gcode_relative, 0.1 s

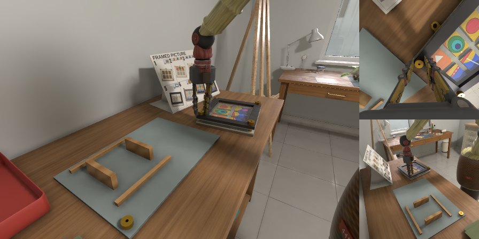R 592 -378 910, -1 1 -100, -86 -51 1, 32. Base. Camera 490 336 1218, 24 -86 -44, -97 -26 -1

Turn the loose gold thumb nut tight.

G91 G1 X0.0 Y0.0 Z0.0 A0.0 B0.0 C0.0 S20.3
